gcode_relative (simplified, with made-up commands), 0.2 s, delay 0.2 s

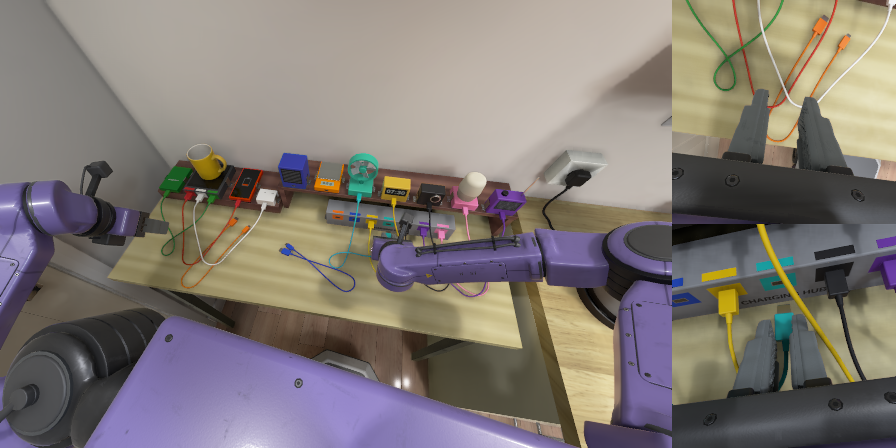R 493 -24 59, 71 9 -70, 13 -99 0, 16. L 296 495 197, 43 5 -90, 11 -99 0, 28. Base. Head 16 57. Camera 117 20 679, 52 15 -84, 28 -96 0

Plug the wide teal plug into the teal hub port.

T1 G91 G1 X6.0 Y0.3 Z-0.2 A-0.1 B0.0 C1.1 S8.6
